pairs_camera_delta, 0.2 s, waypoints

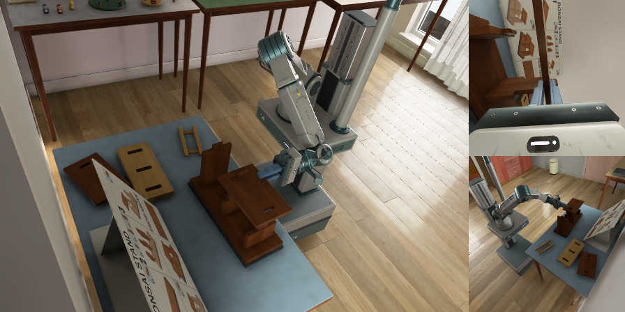R 76 60 1065, -84 29 -46, 13 -72 -69, 11. Base. Camera 939, 14 -71 -69

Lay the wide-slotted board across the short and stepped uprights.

position x=-2 y=+11 z=+11 rotation rx=+1.0 ry=+2.1 rz=-2.0 grip=-11 | base forward=+0 left=+0 turn_left=+0.0
